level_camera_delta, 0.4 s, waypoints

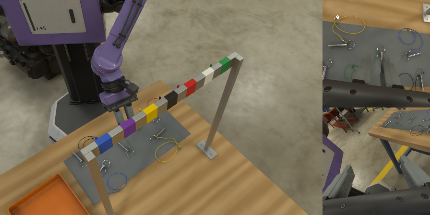R -480 641 607, 91 39 14, 2 29 -96, 94. L -72 726 468, 27 84 -48, -82 -5 -56, 22. Camera 817, 3 80 60, 100 -4 0

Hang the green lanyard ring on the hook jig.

R500500500 L473575482488474482501
